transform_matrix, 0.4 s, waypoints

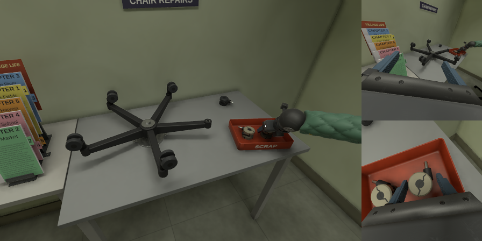R 700 -574 35, 60 -17 -78, -26 -97 1, 72. L 456 487 334, 78 -62 -7, -63 -77 -12, 110. Base. Head -12 37. Camera 140 -19 602, 78 -16 -61, -21 -98 0
right matrix: 0.757 -0.261 0.599 0.700 -0.201 -0.965 -0.167 -0.574 0.622 0.006 -0.783 0.035; gripper: 0.072
left matrix: -0.021 -0.629 0.777 0.456 -0.139 -0.768 -0.625 0.487 0.990 -0.122 -0.071 0.334; gripper: 0.110
base: 0.000 0.000 0.000
head: -0.208 0.647

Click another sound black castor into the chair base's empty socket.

right matrix: 0.728 -0.376 0.574 0.716 -0.310 -0.926 -0.214 -0.570 0.612 -0.022 -0.791 0.086; gripper: 0.082
left matrix: -0.022 -0.629 0.777 0.456 -0.139 -0.768 -0.625 0.487 0.990 -0.122 -0.070 0.334
